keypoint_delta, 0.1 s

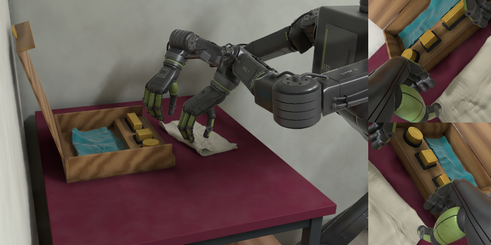R -51 494 1293, 4 100 2, -65 4 -76, 30, tips 15 24 125, 21 69 126, 4 69 126, -12 70 122, -27 72 110. L 41 493 1139, 3 100 2, 98 -4 22, 30, tips 14 -24 124, 21 -69 125, 4 -69 126, -12 -70 121, -27 -72 109. Base. Camera 546, 0 37 93, 100 -1 0

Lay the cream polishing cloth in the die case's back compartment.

R502507500506500498492499499t500500500l500500500 L502507500503500498493500502t500500500i500500500m500500500l500500500 B500500500
